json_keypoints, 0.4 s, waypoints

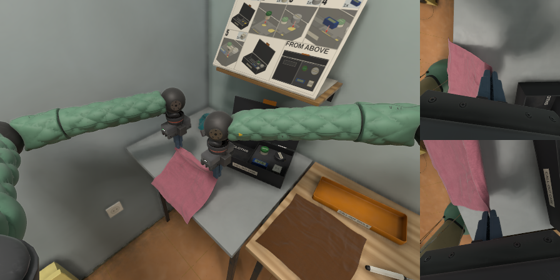R 592 174 134, -1 0 -100, 91 -42 0, 3. L 687 377 133, 0 0 -100, 91 -42 0, 2. Base. Head 20 39. Camera 144 36 675, 72 27 -64, 35 -94 0
{"right": {"points": [592.3, 174.5, 254.1, 581.3, 178.8, 134.2, 601.9, 169.3, 134.1]}, "left": {"points": [687.5, 376.8, 252.7, 697.3, 372.4, 132.6, 677.1, 381.8, 132.7]}, "base": [0.0, 0.0, 0.000], "head": [0.355, 0.679]}

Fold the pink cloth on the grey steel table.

{"right": {"points": [662.5, 142.0, 224.1, 650.4, 146.3, 104.1, 674.1, 136.8, 104.1]}, "left": {"points": [752.9, 342.5, 222.7, 764.2, 338.5, 102.7, 742.3, 347.3, 102.6]}, "base": [0.1, -0.1, 0.000], "head": [0.356, 0.676]}
